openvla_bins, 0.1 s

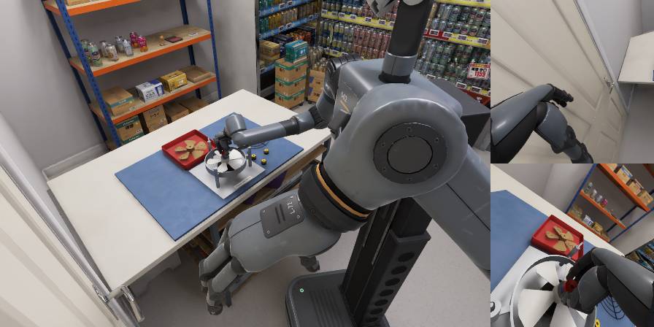R -96 -50 1324, 4 77 64, -50 -53 68, 22, tips 18 25 123, 25 62 124, 6 64 125, -14 42 57. L 22 129 357, 5 76 65, 99 -12 6, 96, tips 17 13 122, 29 -106 123, 6 -107 125, -18 -107 121. Base. Camera 946, -5 -76 -65

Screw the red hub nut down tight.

129 128 128 130 158 155 19 128 128 128 128 128 128 128 128 128 128 128 128 128 128 128 128 128 128 255 128 128 128 128 128 128 128 128 128 128 128 128 128 128 128
